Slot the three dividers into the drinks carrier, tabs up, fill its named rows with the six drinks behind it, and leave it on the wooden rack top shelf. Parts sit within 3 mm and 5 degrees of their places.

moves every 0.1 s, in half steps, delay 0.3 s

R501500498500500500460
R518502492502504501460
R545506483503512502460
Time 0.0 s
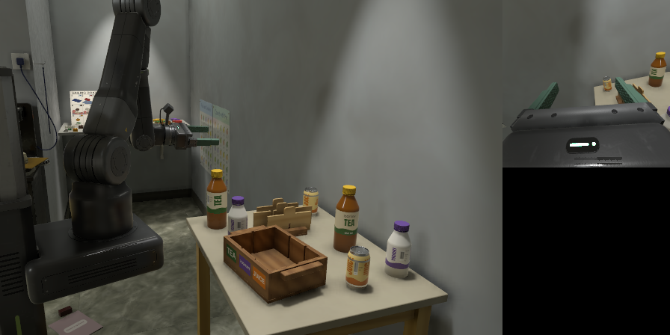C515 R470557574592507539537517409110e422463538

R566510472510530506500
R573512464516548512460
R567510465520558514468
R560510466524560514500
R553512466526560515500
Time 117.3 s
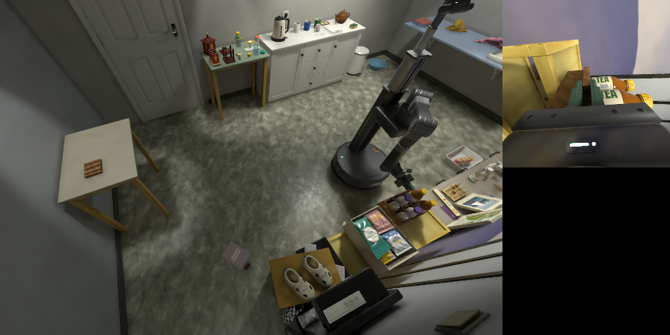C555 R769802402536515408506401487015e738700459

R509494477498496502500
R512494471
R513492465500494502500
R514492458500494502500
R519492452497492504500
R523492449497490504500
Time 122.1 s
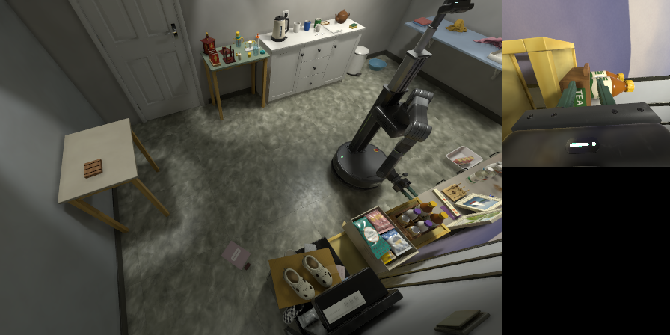C555 R767805399544504410502400497040e735709459

R489492523
hold
hold
hold
R501486490497488510522
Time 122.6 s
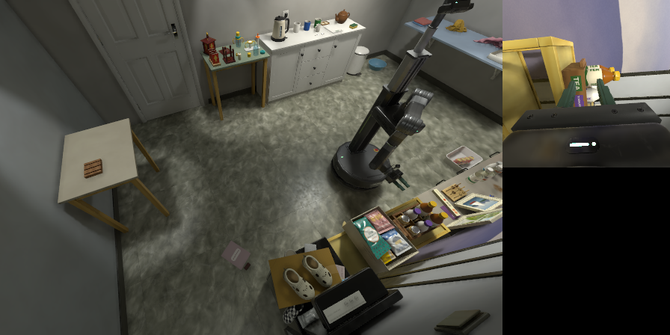C555 R759801413545504411502400497040e725705467

R503474480495472520500
R505472480492460531500
R506478487491452537500
R505482491488450541500
R505484491486448542500
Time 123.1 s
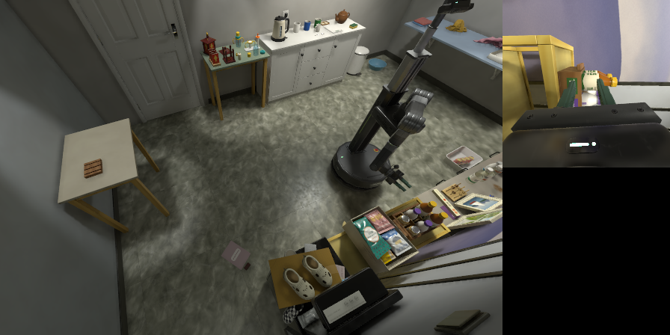C555 R759798410556506418512401500041e727701467

R503484492486448542500
R501484492486450540500
R501486494484450540500
R501486492482450542500
R499488492480450542500
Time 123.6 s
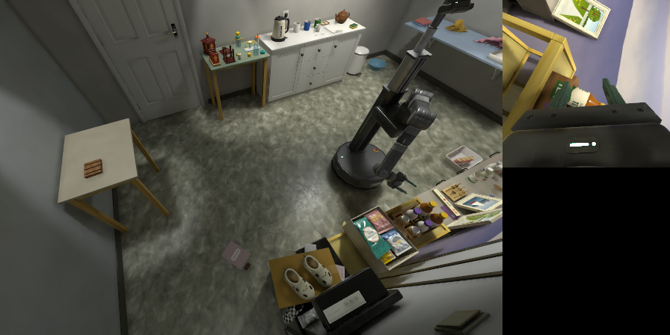C555 R760794407583526450543414526062e733691465

R497488493480450540500
R495486493480450540500
R493486491480452540500
R491486489480452540500
R491488489480450540500
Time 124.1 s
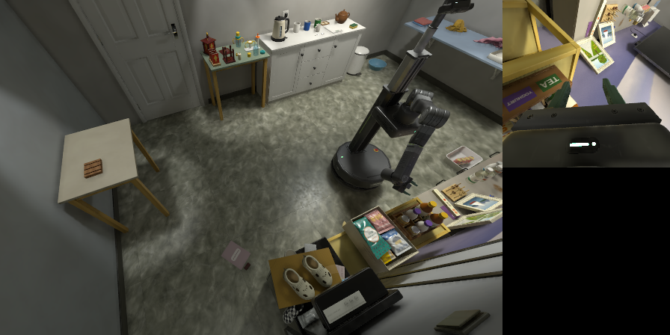C555 R759791405583553484550440563062e744685461

R491488489478450539500
R491486489478450539500
R490484488478450539500
R488484486478450539500
R486486484480450540500
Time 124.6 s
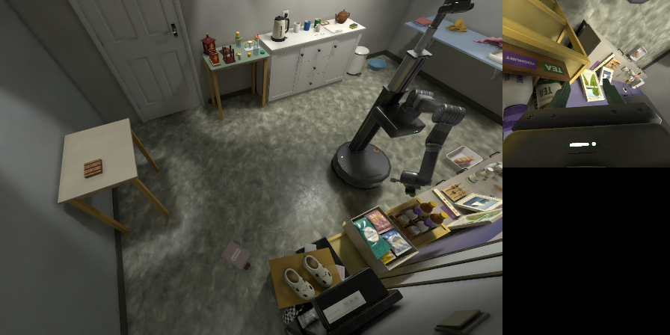C555 R756787401560580505530472591062e756679458

R486484482480450540500
R488482482480452540500
R487478478480454540500
R487474476483462532500
R491472475489472523500
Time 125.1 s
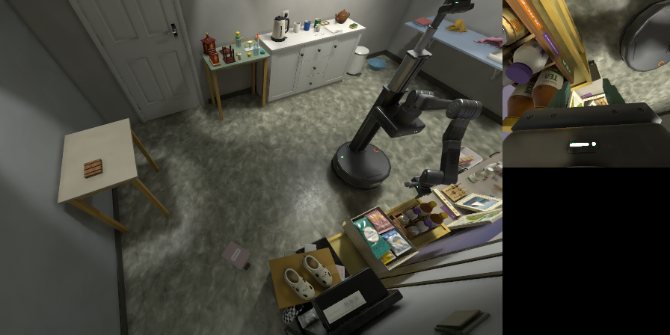C555 R752783396523597508488495599062e769670458

R496482485494486513500
R499494496
hold
hold
hold
